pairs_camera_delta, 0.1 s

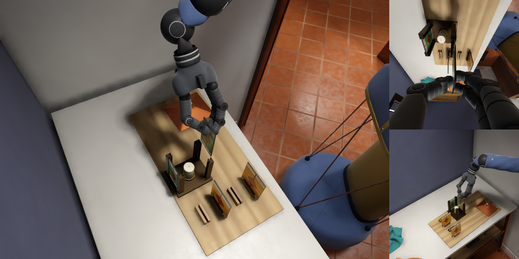R 37 -8 806, 28 84 46, 86 -43 27, 0, tips 0 -12 176, 15 10 178, -15 9 178. Base. Camera 960, 5 -52 -85

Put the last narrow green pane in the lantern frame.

position x=-1 y=+4 z=+8 rotation rx=+0.1 ry=-0.2 rz=+0.1 grip=+1 thumb thumb_x=+0 thumb_y=+15 thumb_z=-7 index index_x=+0 index_y=-11 index_z=-5 middle middle_x=+0 middle_y=-13 middle_z=-6 | base forward=+0 left=+0 turn_left=+0.0
